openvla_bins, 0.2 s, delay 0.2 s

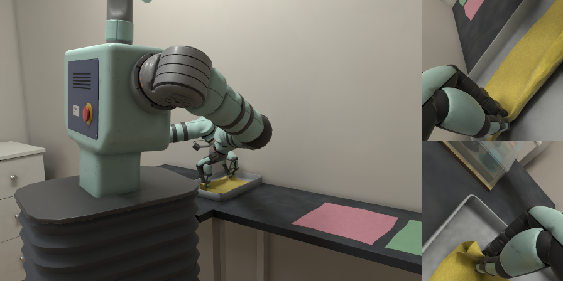R -21 152 1368, 2 98 18, -74 -11 67, 0, tips 11 30 106, 15 39 104, 4 39 105. L 73 129 1488, 11 95 28, -83 -7 56, 0, tips 11 -31 106, 17 -40 105, 4 -40 106. Base. Camera 429, -2 -98 -18

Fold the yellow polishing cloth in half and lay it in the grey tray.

124 131 132 128 128 128 0 128 128 128 128 128 128 128 128 128 124 131 132 128 128 128 0 128 128 128 128 128 128 128 128 128 128 128 128
